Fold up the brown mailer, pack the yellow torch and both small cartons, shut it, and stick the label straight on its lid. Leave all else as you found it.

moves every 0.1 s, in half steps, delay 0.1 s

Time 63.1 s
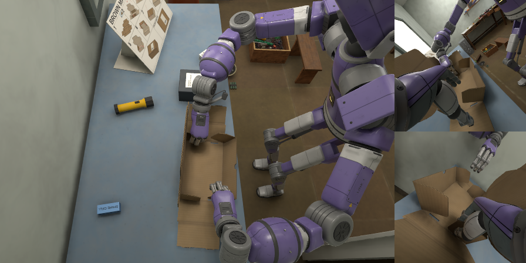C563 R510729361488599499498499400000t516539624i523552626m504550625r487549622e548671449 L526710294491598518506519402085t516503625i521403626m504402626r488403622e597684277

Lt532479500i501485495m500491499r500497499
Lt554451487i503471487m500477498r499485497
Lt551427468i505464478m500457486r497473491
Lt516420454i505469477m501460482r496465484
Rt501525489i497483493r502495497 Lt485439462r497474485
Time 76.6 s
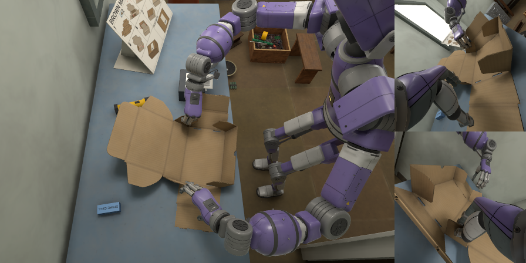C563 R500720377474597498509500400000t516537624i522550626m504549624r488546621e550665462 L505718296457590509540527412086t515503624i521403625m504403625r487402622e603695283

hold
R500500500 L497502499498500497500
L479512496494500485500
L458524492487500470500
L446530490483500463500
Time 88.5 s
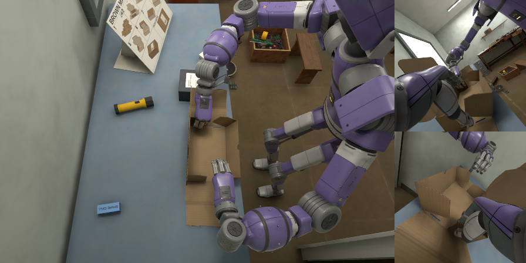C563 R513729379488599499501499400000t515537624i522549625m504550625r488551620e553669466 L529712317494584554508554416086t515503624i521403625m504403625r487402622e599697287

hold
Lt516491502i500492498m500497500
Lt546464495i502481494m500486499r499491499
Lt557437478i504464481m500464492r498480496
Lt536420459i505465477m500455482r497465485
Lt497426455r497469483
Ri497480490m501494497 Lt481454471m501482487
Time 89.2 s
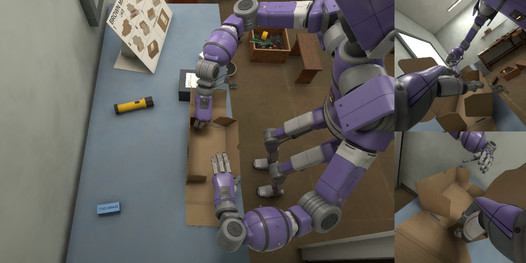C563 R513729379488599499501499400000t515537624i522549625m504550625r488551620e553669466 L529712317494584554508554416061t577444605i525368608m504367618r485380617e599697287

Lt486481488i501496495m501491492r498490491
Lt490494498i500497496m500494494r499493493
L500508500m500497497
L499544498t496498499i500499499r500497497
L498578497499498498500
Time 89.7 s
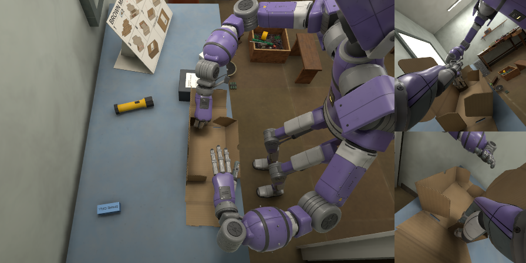C563 R513729379488599499501499400000t515537624i521549625m504550625r488551620e553669466 L529713317494584554508554416031t557397576i527357597m504347602r483357599e599698287

L498582497
L498564497
L497542499
L496532500499500498500
L487522501499500491500
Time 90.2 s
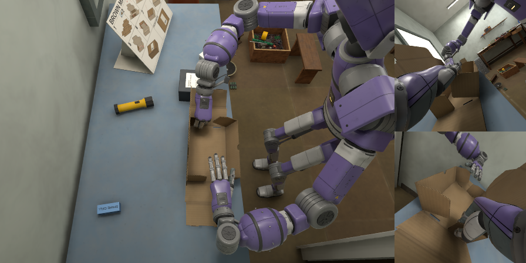C563 R513729379488599499501499400000t515537624i521549625m504550625r488551620e553669466 L528729316494584554509554416030t556396575i527357597m504347602r483356598e598701291

L479516500501500486500
L472510500499500487500t499499500
L472510500498500489500
L472510500498500492500
L475512501499500494500t499500500
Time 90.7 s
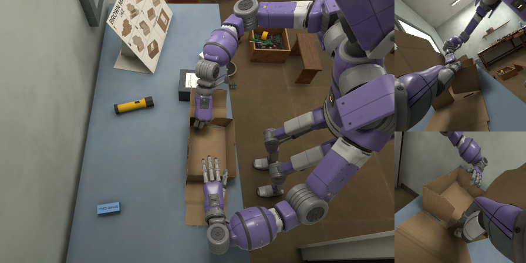C563 R513729379488599499501500400000t515537624i521549625m504550625r488551620e553669466 L523734316503584553514553416030t556396574i527357597m504347602r483356598e588697294

L474512499500500496500t501500500
L477512500500500496500t500500501
L487514501499500494500
L496516500499500491500t499500501
L502514499t498499501
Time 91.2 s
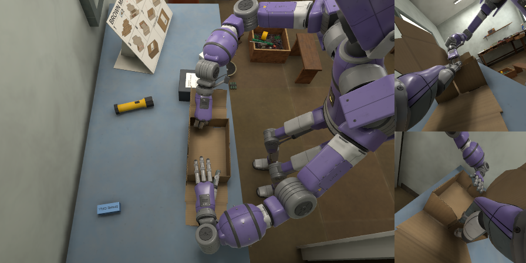C563 R513729379488599499501500400000t515537624i521549625m504550625r488551620e553669466 L518736316507584553516552416030t557396574i527357597m504347602r483356598e580693297

Lt499500501
hold
L501506502r499501502
hold
Lr498502502
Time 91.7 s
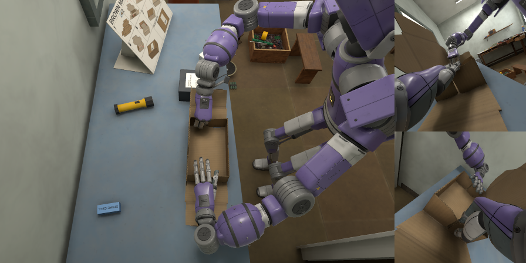C563 R513729379488599499501499400000t515537624i521549625m504550625r488551620e553669466 L519737316509584554517552416029t554395574i527357597m504347602r483353595e579692297

Lt501501501r498502502
R499510503t508520492i498485493m500495497r500499500 L500508500498500497500t501502501r499502503
R498506501t503507498i499495498m500498499r500499500 L502508499499500494500r499502503
R499500498t500499500i499500500m500501500r500501500 L503508501499500494500t503502501
R499498498t500499500i499501500m500501500 L503510501499500494500t501501501r499503503
R499494498t500499500i500502500m500502500r500502500 Lt503501501r499503503
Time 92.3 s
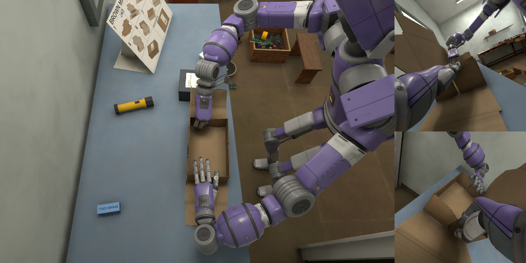C563 R513729379489599500501500400000t515536624i521550626m504551625r488551621e552669465 L519737316510584554518552416030t554396574i527357597m504347602r483353595e578692297

R499478498t501499500i500503500m500503500r500503500 Lt502501501r499504504
R499456498t501495500i500508500m500507500r500507500 Lt501501501r499504505
R499432498t500490500i500514500m500513500r500509500 Lt501501501r498504505
R498416501t500486500i500517500m500517500r500514501 Lr498504505
R500404507t499483500i500518500m500517500r500517501e494448513 Lt501501501
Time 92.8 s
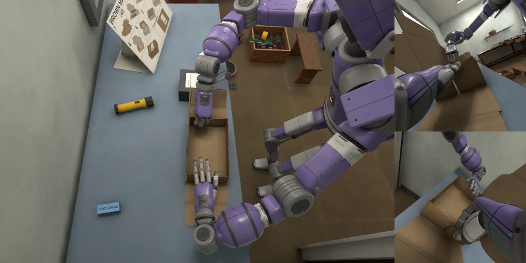C563 R513718378489599500501500400019t515528624i521561626m504562625r488560621e551663467 L519737316510584554518552416030t556396575i527357597m504347602r483355597e578692297

R502404520501500497500t500482500i500518500m500517500r500519501e498446520 Lt501501500
R507428549501502495500t500482500i500518500m500518500r500520500e512460541
R513456578500502493500t500482500i500518500m500518500r500520500e529480562 Lt501500500r498504504
R514480600500502493500t500485500i500515500m500516500r500517500e545494578 Lt504502501
R516496604499502491500t500492500r500510500e546496573 Lt503501501
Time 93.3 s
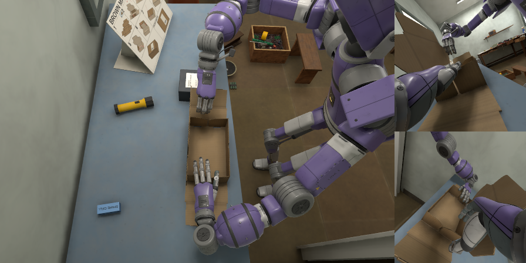C563 R515700388491600500500500400070t515503625i521588626m504587626r488588622e554655475 L519737316510584554518552416030t556396574i527357597m504347602r483355598e578692297

R516502604499502491500t500499500 Lt500501501r498503503
R516502604500502493500t500502500 Lr498503503
R514500605500502493500 Lt499500501r499503504
R513502599500502493500 Lt500500501r499503504
R508502562501500495500 Lr499503503
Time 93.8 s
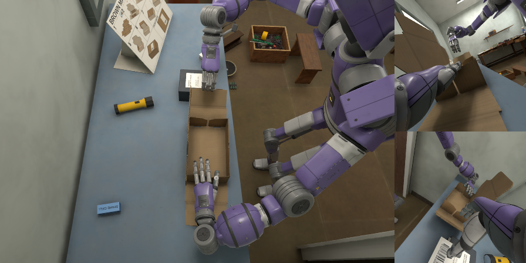C563 R520699415497600500498500400085t515497625i521597626m504597625r488597622e568654493 L519737316510584554518552416030t556396574i527357597m504347602r482356598e578692297

Lr498503503
R498500501 Lt501501501r498502502
Lr498502503
hold
R499506498 Lr498503503
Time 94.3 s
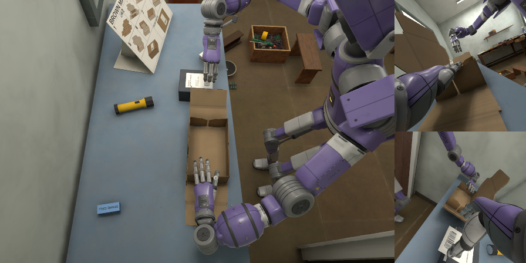C563 R521699423499600500498500400085t515497625i521597626m504597625r488597622e573654497 L519737316510584554518552416030t556396574i527357597m504347602r482355597e578692297

R497528499502500499500 Lr499503504
R497552499503500498500
R498558497504500500500e497514495
R497546488e492508491
R497514471 Lr498506507
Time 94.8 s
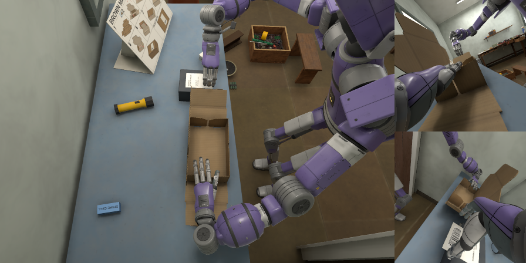C563 R521708423500600502498502400085t515497625i521597626m504597625r488597622e572657496 L519736316510584554518552416030t557397575i527357597m504347602r483353595e578692297

R499490454 Lr498507507
R500476444497500499500 Lt499500500
R498476441 Lr498504503
R498478441 Lt499500500r499502502
R498482441498500501500m501503500 Lr499503503
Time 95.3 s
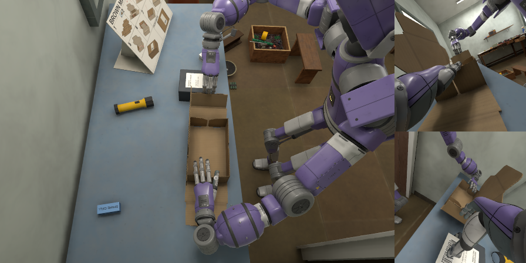C563 R521706412500600501498501400084t515497625i521597626m504595625r488597622e567657491 L519737316510584554518552416030t555396574i527357597m504347602r482357599e578692297

R499486438 Lt499500501
R499490438e467492463
R498496437499500498500m500501500 Lt499500501
R499500438 L503510501t500500501
R499504438496500500500 Lt501501501r499502503
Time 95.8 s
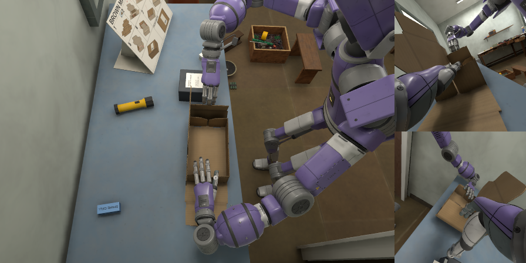C563 R520702397500600499498499400086t515497625i521597626m504598625r488597622e559656483 L519737316510584554518552416029t554395574i527357597m504347602r482357599e578692297

R499508438494500501500m500499500 Lt502501501
R499518443493500500500
R498522448493500500500m500499500 Lt499500500r499502503
R499518466i500502499 Lt501501500
R498506485 Lt501501500
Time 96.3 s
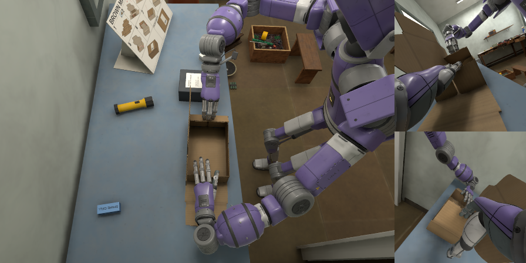C563 R520705382500600494498494400084t515497625i521595626m504597625r488597622e554660473 L519737316510584554518552416029t555396575i527357597m504347602r482355597e578692297

R498502497498500501500i500503499 Lr499503504
Ri500504499 Lt500500501
R500502500 Lt501500501r499503504
hold
R499504498t500502500i500497500m500497500r500498500 Lr499505506
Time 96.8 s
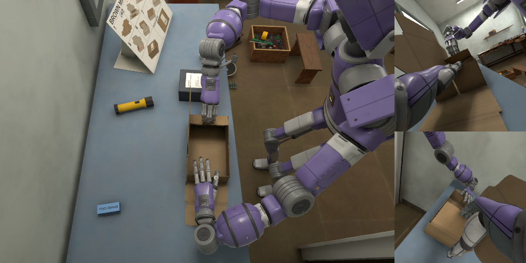C563 R520706381499600493498493400085t515497625i521596625m504597625r488597622e554661473 L519736316510584554518552416030t556396574i527357597m504347602r482352593e578692297

R497514495497500499500t500504500i500494500m500495500r500496500e501502497
R497526490495500499500t500504500i500493500m500495500 Lr499505506
R495534487493500500500t500504500i500493500m500495500r500496500 Lr499505506
R495538487494500501500t500504500i500493500m500495500r500496500 Lr499505506
R495538487494500501500t500504500i500494501m500495501r500496500
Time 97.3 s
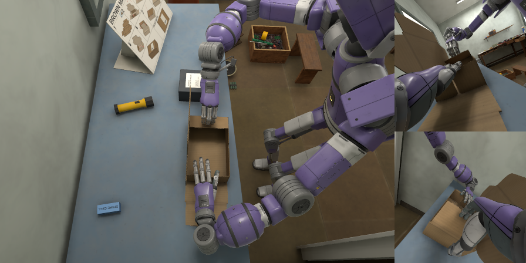C563 R520710379500599489498489401074t515501625i521589625m504591625r488593622e554663472 L519737316510584554518552416030t556396574i527357597m504347602r482353596e578692297

R495536487493500500500t500504500i500494501m500495501r500496500 Lt499500501
R496532489493500500500t500504500i500495500m500495500r500496500 Lr499505505
R497530490493500500500t500504500i500496500m499495500r500496500
R498528492494500501500t500504500i500495500m499495500r500495500 Lt501501500r499506506
R497528495494500501500t500504500i500495500m500495500r500495500
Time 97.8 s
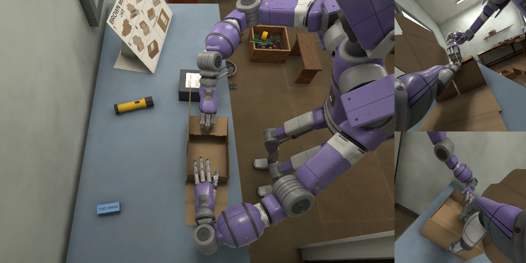C563 R519718375500598482498482402060t515507625i521580625m504584625r488587622e555670470 L519737316510584554518552416030t556396575i527357597m504347602r482356598e578692297

R499524494t500504500i500495500m500495500r500495500 Lt500501500r499505505
R499520494t500504500i500501500m500495500r500495500 Lt499500501
R500518496t500504500i500502500m500495500r500495500 Lt503501500r500505505
R499522498t500504500m500498500r500495500
R498520501503500498500t500501500i500499500r500494500 Lt499500501
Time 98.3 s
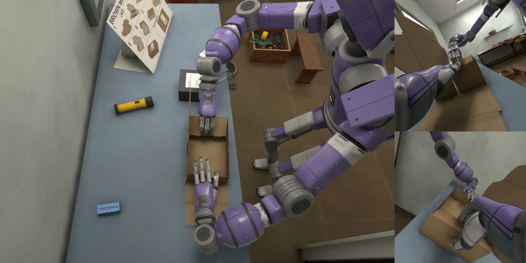C563 R519723374499598479498479402049t515513625i521577625m504576625r488579622e556673469 L519737316510584554518552416030t555396574i527357597m504347602r482358600e578692297

R499518503506500499500t500507499i500495499m500498499r500494500 Lt499500501
R499514503507500500500t500507499i500494499m500497499r500495500 Lr499503503
R499514505509500499500t500507500r500496500e494490497
R499514505509500499500t500506500i500496500m500497500r500498499e493490495 Lr499502503
R498514504509500499500t500507499i500495500m500496500r500498499e494492497 Lt500501501r499502502
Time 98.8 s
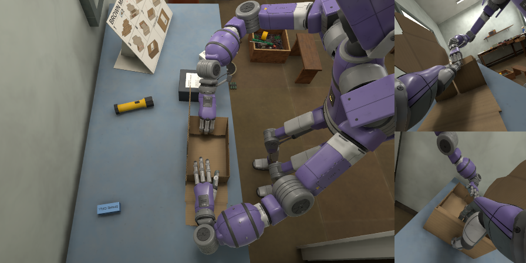C563 R519727375500599485498485401039t515519624i521573625m504573624r488571622e555673468 L519737316510584554518552416029t555396574i527357597m504347602r483358600e578692297

R499512505507500500500t501507499i500494500m500496500r500498499 Lr499502503
R499514505507500500500t501508499i500493500m500496500r500499500 Lt500501501r498502502
R500512507509502499500t501509499i500493499m500496500 Lt499500502r498502503
R500512507t500509499i500493499m500495500 Lt500500501r499502503
R500508507t500509498i500493498m500495499r500499500 Lt499500501r499502503
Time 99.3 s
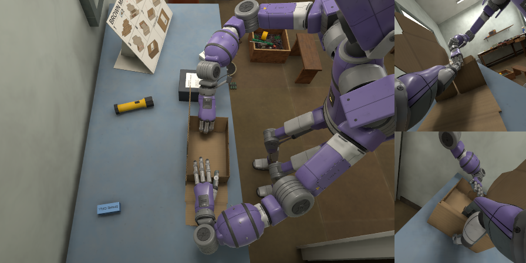C563 R519730377500600491498491400025t516527623i521566625m504567624r488569621e554672467 L519737316510584554518552416030t555396574i527357597m504347602r482356598e578692297

R499508510496500500500t500510497i499492498m500495499 Lt501501500r499503503
R499504510493500500500t501510497i499491498m500495499 Lr499503504
R499502510491500501500i499490498m500495499r500499500 Lr499503504
R500502507493500500500t501508498i500489497m500494498 Lt500500501r499504505
R499502505493500500500t501509498i500487496m501492498r500499500 Lt501500501r499506507
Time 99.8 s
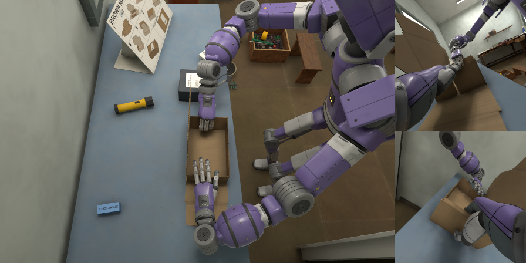C563 R519731379500599488497488401015t515534622i520563625m504564625r488568621e556673470 L519737316510584554518552416030t554396574i527357597m504347602r482352594e578692297

Rt501510497i500486495m501492497r500499500 Lt499500500r499506507
Rt501511497i499486495m501491497r500498500 Lt500501500
Rt501512496i499485495m500491497 Lt501500500
Rt501513496r500498500
R498500504t501514495i500485494m500491496r500498500
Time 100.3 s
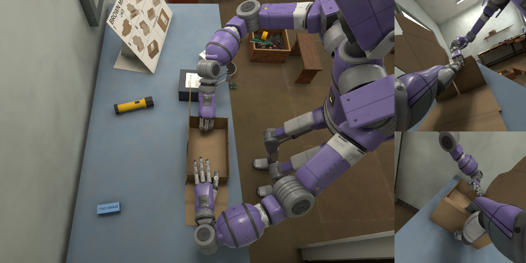C563 R519731379500599485497485401012t515535622i521561625m504562625r488566621e557675471 L519737316510584554518552416030t555396575i527357597m504347602r482354597e578692297

Rt502515495i500484494
Rt502516495m501490496r500498500
R499500503496500500500t502517494i499483494r500498500
R499498503489500502500 Lr499505505
R499498503494498501500t502518493i498482493m500489495r500497499
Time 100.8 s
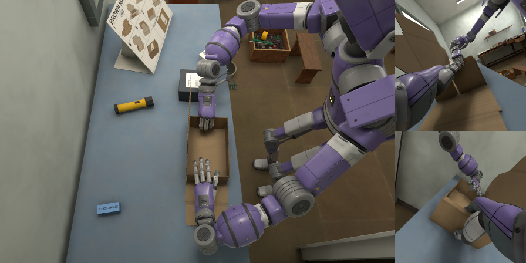C563 R519731379500599484497484401010t516536622i522561625m504561625r488563621e557675471 L519737316510584554518552416030t556396574i527357597m504347602r482354597e578692297

R500498500504500500500t502522492i498479492m500486494r500497499 Lr499505505
R499498498513500499500t502522491i498478491r500497499
R498500497518500499500t502523490 Lr499504505
R499498498513500499500t502525489r500498500 Lr499503504
Lr499504505
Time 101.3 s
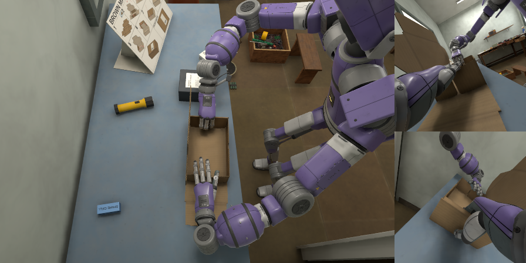C563 R519731379500599489498489401007t517536623i525558625m504558625r488560620e556673470 L519737316510584554518552416030t556396574i527357597m504347602r483356598e578692297

R500500500t501527488i494480491m501489494r500498500 Lr498504505
Rt501528487i494479490m501488494r500497499
hold
Rt501530485i492480489r500497499
R498500501488498500500 Lr499506506
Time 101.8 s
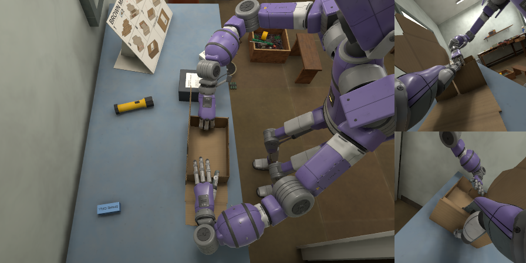C563 R519731379500600491497491400005t517536623i525556625m505557624r488558620e555673469 L519736316510584554518552416030t556396574i527357597m504347602r482354596e579692297

R498498504477498500500
R497498502482500501500
R496498498501502502500t505528486i502480490m500489493e497492499
R499500494512500500500e484476488 Lr499504504
R499500494516500500500
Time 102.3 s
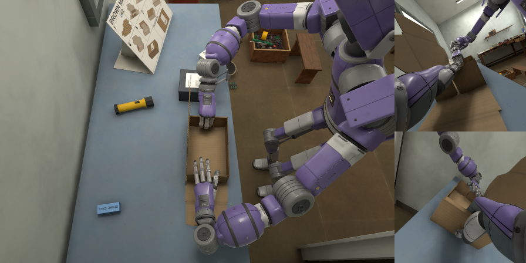C563 R519730379500599483498483401004t514537622i518556624m505557624r487558620e558675471 L519737316510584554518552416030t556396574i527357597m504347602r482356598e578692297

R500502496513500499500
Lr499504504
hold
hold
hold
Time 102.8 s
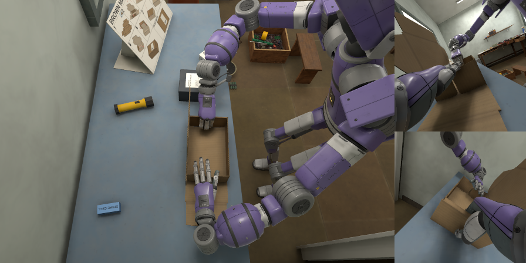C563 R519731379500600491498491400004t515537622i518556624m505556623r488557620e555672469 L519737316510584554518552416030t556396574i527357597m504347602r482358599e578692297

Lr499502503
R499500498496502500500t504524490i502484493m499490495 Lt499500500
R499500503477500500500t503516494i502489495m499492496
R500500507459500501500t502511497i500492497m499494497r500499500 Lr500502503
R499504510454500501500t501508498i498494498m500496498r501500500
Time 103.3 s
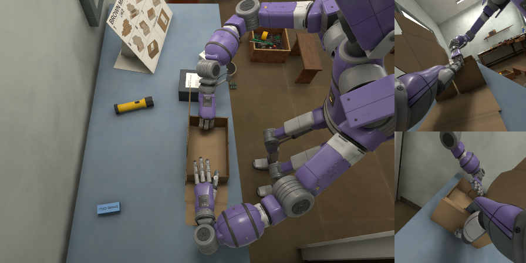C563 R519730379500599486498486401004t516537622i523555624m504556623r488557620e557673471 L519737316510584554518552416029t555396574i527357597m504347602r482356598e578692297

R498504508463502500500t501506499i499495498 Lt499500501
R499506505470502501500t501504499i500495498m501496498r500499499 Lr499504505
R499508505479500500500t501504499i500496499 Lr499504505
R499512505486500499500m500497498r500499500 Lt501501500
R499514505t500505499i499495499r500499500 Lr499505506
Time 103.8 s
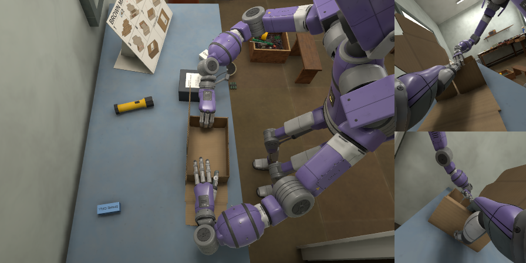C563 R519730379499590457498457410011t516533623i521559625m504557624r488559621e566686475 L519737316510584554518552416029t554396575i527357597m504347602r482353595e578692297

Rt500505499m500498499r500499500
Lt503501500r499506507
Ri500494498 Lt504501500
Rt500505499
R499512505t500503499i500496499m500498499r500499500 Lr499506506
R499506503t500501500i500499500m500499500r500499500 Lt499500500
R500498500500500500500t500499500i500501500m500501500r500501500 Lt498499501
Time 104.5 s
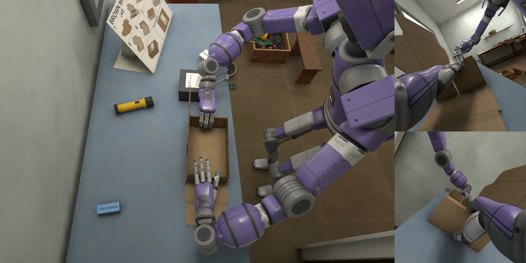C563 R519730379498590456498456410013t515532623i521561625m504558625r487560621e566686475 L519737316510584554518552416030t558397574i527357597m504347602r482356598e578692297

R502490499513500499500t500499500i500501500m500501500
R503484498529498497500t500498500i499502500m500502499r500502500 Lt498500501r499504505
R504482495536498498500t500498500i499503500m500502499r500502499e457432490 Lt497500501
R504482495539500500500t500494500i500507500m500507499r500506499e455430482 Lr499504504
R502480496539500500500m500508500r500507500 Lt497499501r499504504
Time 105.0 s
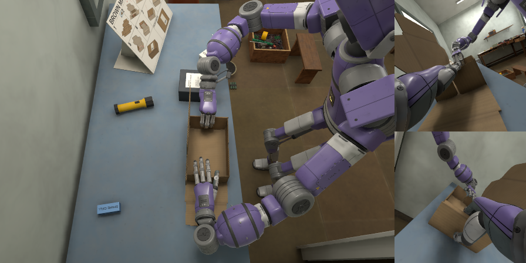C563 R520727379500598478498478402022t515528624i520565625m504565625r487565621e558674473 L519737316510584554518552416030t554396575i527357597m504347602r482356598e578692297

R502472496538500499500m501507500r500508500 Lt498499500
R502450499528500500500t500499501m501504500r500503500 Lt497499500r499503504
R500436504519500501500t500499501 Lt499500500
R500438523m500498500r500499500 Lr499503504
R501456534 Lt499500501
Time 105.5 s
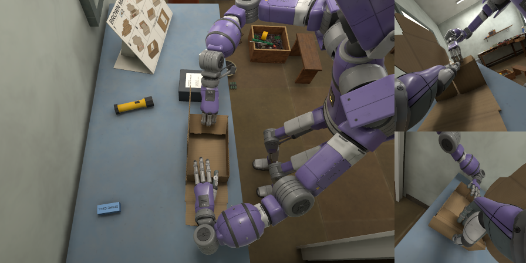C563 R521716380500600500498500400032t515524624i521570625m505572625r487571621e553663469 L519737316510584554518552416029t553395574i527357597m504347602r482355597e578692297

R499478526
Lt499500500
Lt501501500r499504504
hold
Lt502500500r499504504
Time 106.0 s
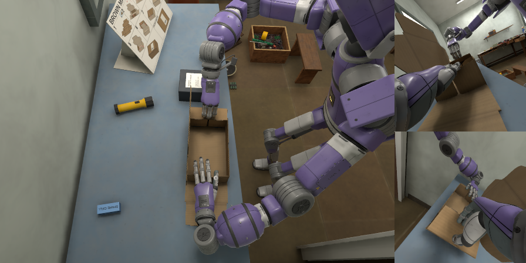C563 R521712385500600500498500400030t515524625i521569625m504570625r487570621e554660473 L519737316510584554518552416029t553396574i527357597m504347602r483355598e578692297

Ri500501501 Lt504501500
R499502498 Lt501500500
Lt500501500r499503504
hold
Lr498503504
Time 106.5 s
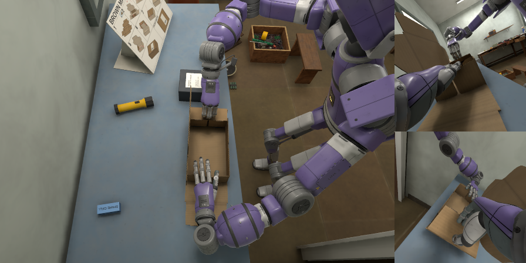C563 R521712385500600500498500400031t515524625i521569626m504570625r487570621e554660473 L519737316510584554518552416029t554396574i527357597m504347602r483355597e578692297

Lt504502500
hold
R496498509493500500500t500494500i500507500m500506501r500505500 Lt504502500r498503504
R492492523481500499500t500489500i500514499m500511500r500511500e522508534 Lt495499502r498504505
R492494530470500501500t500486500i500515499m500513500r500513500e534520547
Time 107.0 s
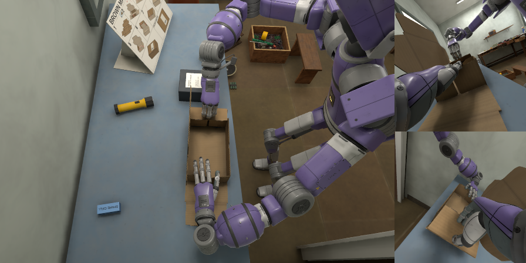C563 R520711386500600494498494400042t515519625i521576626m504575626r487575621e556661476 L519736316510584554518552416031t556397573i527357597m504347602r482353595e578692297

R494506526465500499500i500509500e540536546 Lt494498502r498507507
R497518518462500499500i500503500e543550538 Lt500500501r498507508
R497522511461500500500e541556527 Lt499500501r498506505
R499524505462500501500i500499500 Lr499504503
R499524505461502500500
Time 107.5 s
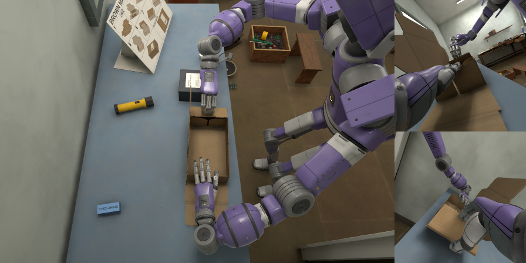C563 R520714390499592462498462408060t515509625i521585625m504584625r487584621e566673485 L519737316510584554518552416029t552395575i527357597m504347602r482357599e578692297

R498522504462500499500 Lt499500500r499502502
R498522501465500499500 Lr499501502
R498518489475500501500
R500510472
R499500462m499501500 Lr499503504
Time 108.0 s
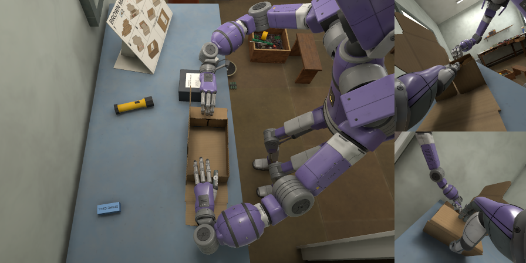C563 R520718388499580440498440420060t515509625i521584625m504584625r487584621e573684483 L519737316510584554518552416029t551395574i527357597m504347602r482355597e578692297

R500498456503500501500e477494481 Lr499504505
R498498460507500500500 Lr499504504
R499498462514500501500
R497498463521500500500t500501500m501500500
R499498462523500500500
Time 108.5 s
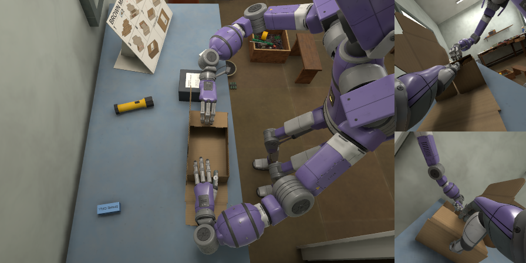C563 R519718378499584446498446416062t515508625i521584625m503585625r487584621e567683479 L519737316510584554518552416029t551395574i527357597m504347602r483357598e578692297

R499498470518500499500t500502500 Lr498502503
Rt500503500
hold
Rt500504500 Lr499504505
Rt500502500r500499500
R499508498503500501500t500501500i500495500m500495500r500495500
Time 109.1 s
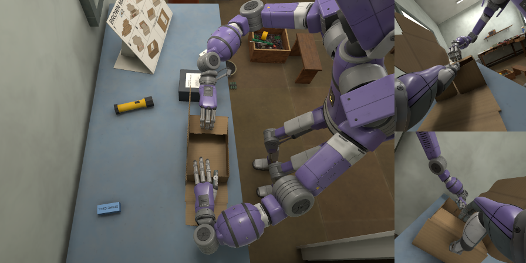C563 R519717374499589455498455411063t515507624i521584625m504585625r487584621e561677475 L519737316510584554518552416029t551395575i527357597m504347602r482354597e578692297

R498518497510500501500t500501500 Lt500499500r499505506
R498526497514500501500t501500500i500495500m500495500r500495500
R498528497516500500500t501500500i500495500m500495500r500495500
R499528498515500498500i500495500m500495500r500495500 Lr499504505
R498528501516500500500i500501500m500495500r500495500 Lt498500500
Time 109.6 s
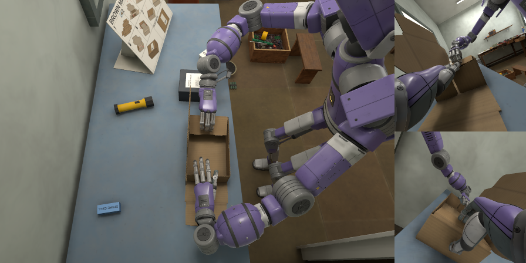C563 R519722374499593462498462407056t515507624i521578625m504579625r487578621e560676473 L519737316510584554518552416028t552395574i527357597m504347602r482354597e578692297

R497524502519500501500t499500500m500495500r500495500e482476489 Lr499504505
R497518502521500500500t499502500i500499500m499500500r500496500 Lt500501500
R498512501522500499500t500509500i500493500m499500500 Lt502501500r499506507
R498510501523500500500 Lt504501500
R499510503521500500500t500508500i500494500m500497500 Lt503501500
